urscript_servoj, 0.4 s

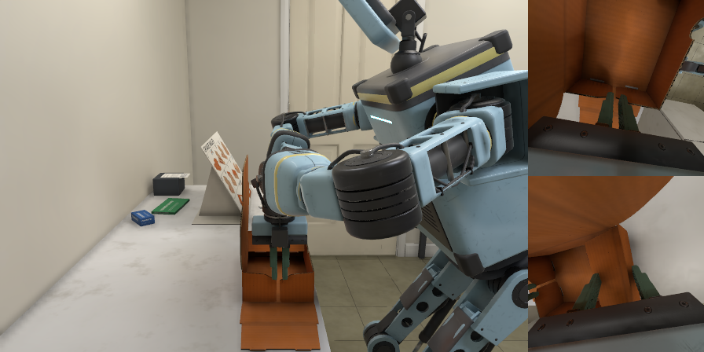R joints 104 27 -100 120 57 -69 101, 415 -25 824, 24 24 -94, -1 -97 -25, 55. L joints 104 47 -94 120 77 -83 -17, 412 188 832, -1 0 -100, -100 2 1, 10. Torso joints 409. Base. Camera 446 952 1223, 0 -97 -23, -100 0 -1
servoj([1.8215, 0.4765, -1.7525, 2.0908, 0.9918, -1.2107, 1.7627]) # right
rq_move(128) # right
servoj([1.8159, 0.8185, -1.6490, 2.0931, 1.3366, -1.4416, -0.3006]) # left
rq_move(231) # left
set_torso([0.409])
set_base([0.000, 0.000, 0.0000])

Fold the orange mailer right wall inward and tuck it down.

servoj([1.8146, 0.2933, -1.9092, 2.0557, 0.7161, -1.4711, 1.9450]) # right
rq_move(184) # right
servoj([1.7979, 0.8179, -1.6627, 2.0791, 1.3087, -1.4209, -0.3043]) # left
rq_move(232) # left
set_base([0.000, 0.000, 0.0005])
